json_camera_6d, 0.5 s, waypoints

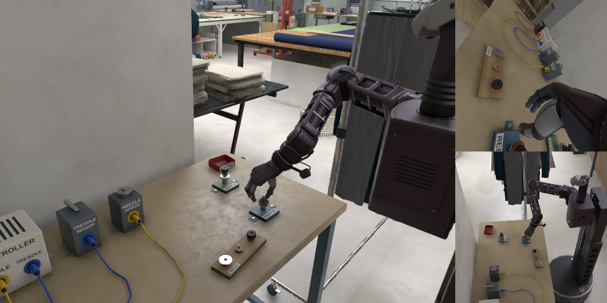R 97 132 1027, -5 80 60, -98 8 -19, 28, tips 13 19 105, 20 60 105, 5 59 105, -8 33 55, -18 32 49. Base. Camera 667, 2 -90 -44
{"arm": {"position": [0.097, 0.132, 1.027], "rotation": [0.202, 0.595, -0.778, -0.978, 0.083, -0.191], "gripper": 0.028, "thumb": [0.013, 0.019, 0.105], "index": [0.020, 0.060, 0.105], "middle": [0.005, 0.059, 0.105], "ring": [-0.008, 0.033, 0.055], "little": [-0.018, 0.032, 0.049]}, "base": [0.000, 0.000, 0.000]}

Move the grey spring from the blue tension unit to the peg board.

{"arm": {"position": [0.116, 0.132, 1.094], "rotation": [0.048, 0.710, -0.703, -0.998, 0.008, -0.060], "gripper": 0.028, "thumb": [0.013, 0.020, 0.105], "index": [0.020, 0.059, 0.105], "middle": [0.005, 0.059, 0.105], "ring": [-0.009, 0.034, 0.055], "little": [-0.018, 0.032, 0.050]}, "base": [0.000, 0.000, 0.000]}
